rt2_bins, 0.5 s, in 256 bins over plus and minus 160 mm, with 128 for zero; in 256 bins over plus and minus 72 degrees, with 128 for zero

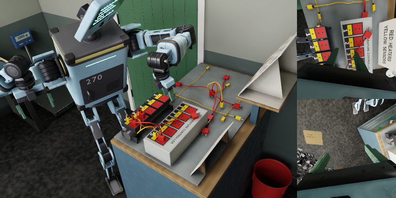R 321 -367 310, 0 0 -100, 0 100 0, 110. L 491 180 216, 1 20 -98, 100 -4 0, 48. Base. Camera 1303 -342 936, -71 36 -60, 52 85 -11

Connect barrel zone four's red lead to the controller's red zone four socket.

0 128 128 128 128 128 128 0 185 173 108 176 126 111 144 128 128 128
